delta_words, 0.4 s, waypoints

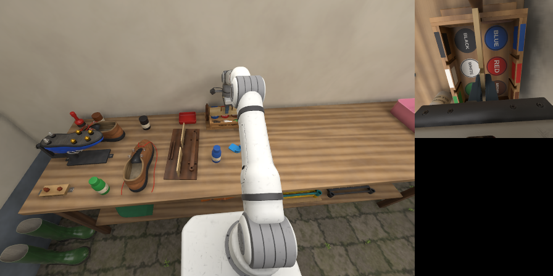R 119 678 786, 3 100 0, -9 0 100, 5. Base. Head -5 50. Camera 761, 0 77 64, 100 0 0

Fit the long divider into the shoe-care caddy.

R down 30 tipleft 1 close 5 B500500500
